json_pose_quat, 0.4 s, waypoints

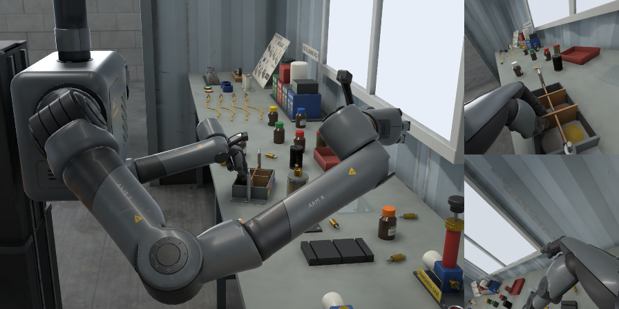R 614 -66 403, -8 97 -22, 100 7 -7, 96, tips 17 -13 122, 29 106 123, 6 107 125, -18 107 121. L 418 521 55, 36 -3 -93, -17 -99 -3, 0, tips 17 -37 123, 24 -51 125, 6 -53 125, -14 -42 56. Base. Camera 305 -1102 692, 4 94 -33, 100 -5 0
{"right": {"position": [0.614, -0.066, 0.403], "rotation": [0.475, -0.548, -0.556, -0.407], "gripper": 0.096, "thumb": [0.017, -0.013, 0.122], "index": [0.029, 0.106, 0.123], "middle": [0.006, 0.107, 0.125], "ring": [-0.018, 0.107, 0.121]}, "left": {"position": [0.418, 0.521, 0.055], "rotation": [0.000, 0.979, -0.085, 0.183], "gripper": 0.000, "thumb": [0.017, -0.037, 0.123], "index": [0.024, -0.051, 0.125], "middle": [0.006, -0.053, 0.125], "ring": [-0.014, -0.042, 0.056]}, "base": [0.000, 0.000, 0.000]}

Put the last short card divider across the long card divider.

{"right": {"position": [0.614, -0.065, 0.403]}, "left": {"position": [0.418, 0.521, 0.058], "rotation": [0.001, 0.980, -0.085, 0.183], "gripper": 0.003, "thumb": [0.017, -0.034, 0.124], "index": [0.024, -0.055, 0.125], "middle": [0.006, -0.056, 0.125], "ring": [-0.013, -0.042, 0.056]}}
